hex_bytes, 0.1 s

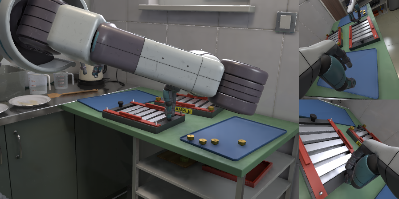R 92 418 1278, -2 100 -1, 9 1 100, 15, tips 21 39 153, 30 75 155, 6 75 154. L -304 313 1631, 0 100 0, -94 0 35, 35, tips 21 -30 154, 30 -85 154, 5 -86 154. Base. Camera 477, 1 27 96, 100 -2 0

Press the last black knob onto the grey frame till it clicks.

7FB800825800800800FF08007F4806800800800800800800800800800800800800B5B800800800800800800800800800800800800
